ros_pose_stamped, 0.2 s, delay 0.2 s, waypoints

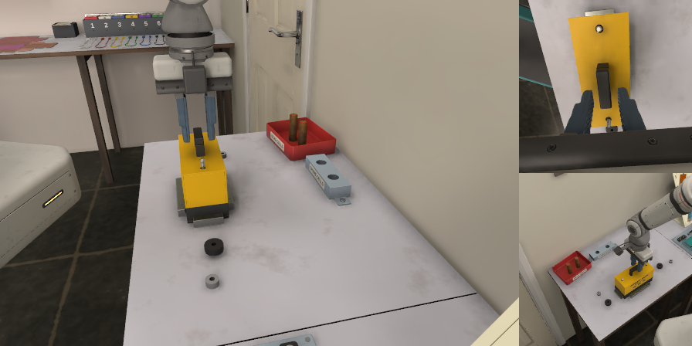R 392 214 948, -1 0 -100, 91 41 -1, 29. Base. Camera 605 -312 1182, -18 86 -49, 98 20 -1
pose: {position: {x: 0.3918, y: 0.2141, z: 0.9480}, orientation: {x: -0.544, y: -0.839, z: 0.004, w: 0.002}}
gripper: {position: 0.0285}
base: {forward: 0.0000, left: 0.0000, turn_left: 0.000}

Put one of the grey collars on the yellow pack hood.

pose: {position: {x: 0.4113, y: 0.1662, z: 0.9604}, orientation: {x: -0.725, y: -0.689, z: 0.003, w: 0.002}}
base: {forward: -0.0001, left: 0.0000, turn_left: 0.000}
